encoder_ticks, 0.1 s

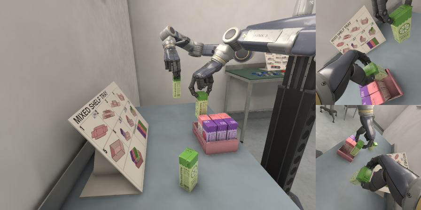R joints 61 96 -72 77 122 -86 -50, 499 -264 1142, 0 1 -100, 32 95 1, 43, tips 15 15 125, 24 73 125, 7 72 125, -10 42 56, -22 42 51. L joints 9 99 -83 94 65 -82 69, 477 -77 1089, 0 0 -100, -95 32 0, 34, tips 15 -21 124, 24 -70 125, 6 -71 125, -11 -43 56, -22 -41 51. Torso joints 606. Base. Camera 877 426 1293, -34 -87 -37, -92 39 -7
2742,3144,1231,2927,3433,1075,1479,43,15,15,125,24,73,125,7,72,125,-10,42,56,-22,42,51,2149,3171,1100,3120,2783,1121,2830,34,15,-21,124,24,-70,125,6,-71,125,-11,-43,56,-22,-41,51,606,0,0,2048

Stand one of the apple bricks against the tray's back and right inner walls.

2742,3145,1232,2927,3434,1075,1479,28,16,27,123,23,67,125,6,66,124,-10,42,57,-21,41,52,2159,3133,1071,3144,2742,1139,2852,20,16,-32,122,23,-65,124,6,-65,123,-10,-43,56,-21,-41,52,606,0,0,2048
